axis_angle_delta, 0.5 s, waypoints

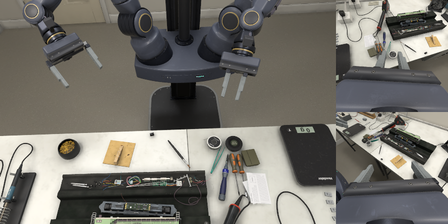R 378 -339 236, 63 56 -54, 68 -73 4, 110. L 447 118 187, 75 -29 -60, -37 -93 0, 32. Camera 905 -49 747, -58 -4 -81, 1 100 -5

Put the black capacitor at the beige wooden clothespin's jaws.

right position: 0.0 -0.1 -0.1
left position: -0.2 -17.3 -7.6; rotation: 0.15 0.04 0.99 25.4
